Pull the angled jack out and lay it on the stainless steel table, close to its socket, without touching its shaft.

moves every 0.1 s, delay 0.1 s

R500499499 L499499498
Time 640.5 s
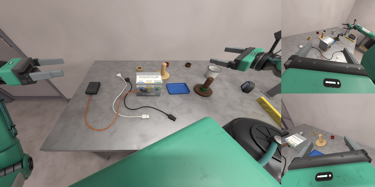C549 R595556365448522582580481556110e648555230 L427550328585518550552487416110e373619254

R500497499 L499497498
R499491498e500491501 L500491499e500492500
R499483498e500483500 L500484499e501485500
R500477498e500479501 L500478498e500479501
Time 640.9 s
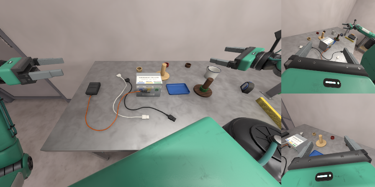C549 R595555365448522582580481556110e648555230 L427549328585518550552487416110e372619254

R500474498e500477501 L499474498e499477503
R500476499e500477501 L499476499e499478502
R499480499e500480501 L500480499e500481500
R499479499e500481501 L500480498e500481500
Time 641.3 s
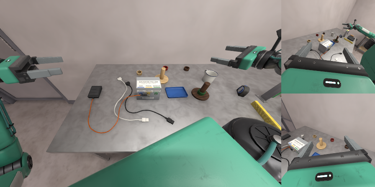C549 R595554365448522582580481556110e648554230 L427548328585518550552487416110e372618255

R500479498e500481501 L499480498e500481500
R500481498e500481500 L499482498e501482499
R499480498e500480501 L499480498e501481499
R499479499e500479501 L500479499e500480500
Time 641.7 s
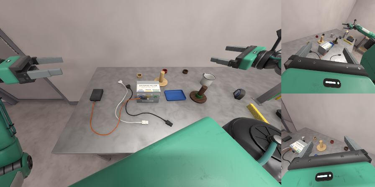C549 R595554365448522582580481556110e648555230 L427548328585518550552487416110e372619255

R500482499e500481501 L500483499e501483498
R500489498e500487500 L499490498e502489496
hold
hold
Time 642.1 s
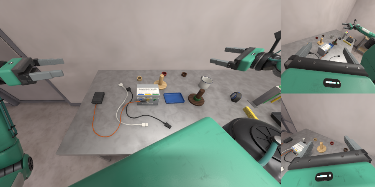C549 R595556365448522582580481556110e648556230 L427550328585518550552487416110e373619254

hold
hold
hold
L509506501502498504500
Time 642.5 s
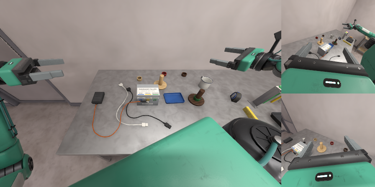C549 R595556365448522582580481556110e648555230 L426550328585518550552487416110e373619254

L520515505504496509500
R500499499 L529522507506495512500
L534527508507494514500
L535530508509494515500
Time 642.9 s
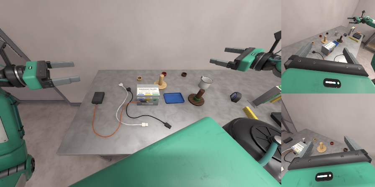C549 R595556365448522582580481556110e648555230 L437558331578526556558501419110e374620254

L535530508510495516500e513511503
L534530507510496515500e515512504
L533531507511496515495e516514501
L532532507512497514500
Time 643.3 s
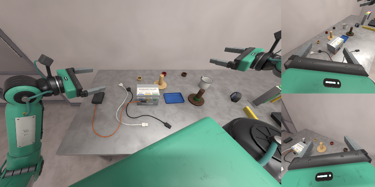C549 R595556365448522582580481556110e648555230 L454573335565534568561531427105e381626254

L531531506512499513484
L530532505512500514500
L528532504513501513484
L527531504514502512500
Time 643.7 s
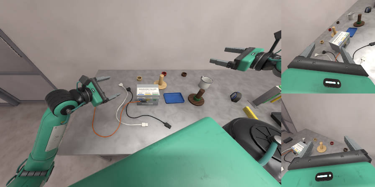C549 R595556365448522582580481556110e648555230 L466586338559533574553553434078e386632253

L526531504514503512485
L524531503514505511500
L523532503514506510486
L522531502513507510500
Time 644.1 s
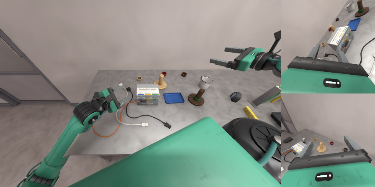C549 R594556365448522582580481556110e648555230 L479602340558526577536577447044e392639245

L521531502513508510485
L520531502513509510500
L519530501513510509495
L518530501512510509500e495497500
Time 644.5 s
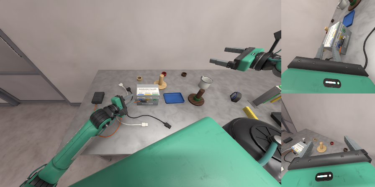C549 R594556365448522582580481556110e648555230 L488614341564521574519589459024e391640243

L517530500511510509500e496496504
L514524500510510508500e492491509
L509518500507508506500e490489511
L504510499504504503500e493492507
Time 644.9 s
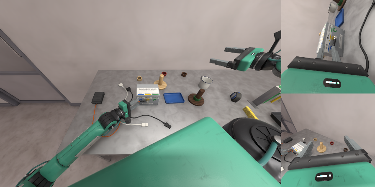C549 R594556365448522582580481556110e648555230 L496628342572518567501596473024e388636245

L501502498
hold
hold
hold
hold
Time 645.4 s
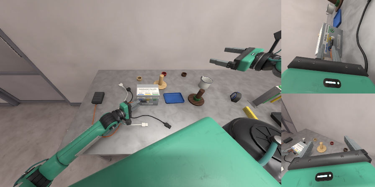C549 R594556365448522582580481556110e648555230 L496628342573517566500597475024e387636246

hold
L499498498
hold
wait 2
L509506504e514509501
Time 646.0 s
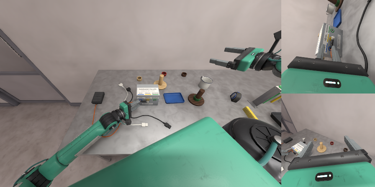C549 R594556365448522582580481556110e648555230 L496628342573517566500597475024e387636246

L518513509e526515503
L520514512499500500500
L518510512
L514506510
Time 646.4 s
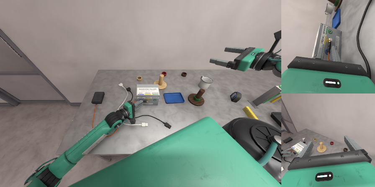C549 R594556365448522582580481556110e648555230 L503633346573518566500597474024e397640249

L509503507500499500496
L505501504
L503500502
L501499501
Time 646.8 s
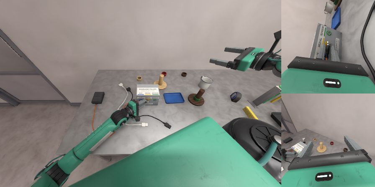C549 R594556365448522582580481556110e648555230 L507635350572518567500596474020e401641251

hold
L500499500500500500480
hold
hold
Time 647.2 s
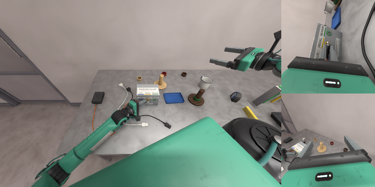C549 R594556365448522582580481556110e648555230 L507635350572518566500596474011e401641251

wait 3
L498499498
L496499495
L496499491
L496499487
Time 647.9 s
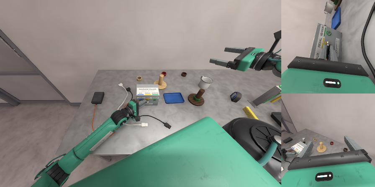C549 R594556365448522582580481556110e648555230 L507635349572518567500596474011e400641250

L498499483
L500499481e504508484
L500499480e507511480
L500499482e506509483
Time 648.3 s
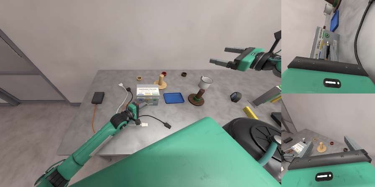C549 R594556365448522582580481556110e648555230 L507635342572518567500596474011e402645243

L500499490e503505491
Le501501498
L500499499
hold
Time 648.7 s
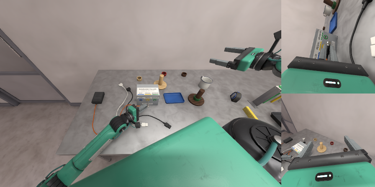C549 R594556365448522582580481556110e648555230 L507635340572518567500596474011e403646241

L500499497499500500500
L500501494495500502500
L500504492490500505500
L500509492487500507500
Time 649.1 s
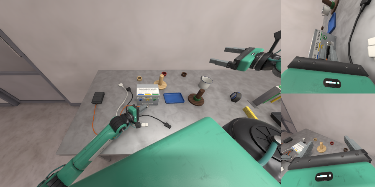C549 R594556365448522582580481556110e648555230 L508636338572526565497594466011e404646241

L500512492486499507500
L500514492486498507500
L500514494487498507500
L500512495487498507500
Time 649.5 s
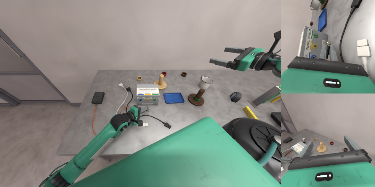C549 R594556365448522582580481556110e648555230 L508642336567544559489585449011e406646243

L499510497487498506500
L500508498492499503500
L500505498
L499501498
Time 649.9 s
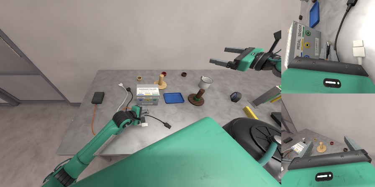C549 R594556365448522582580481556110e648555230 L508646335563557553485576437011e408646247

hold
hold
hold
L500499499500500500510
L500499499500500500507
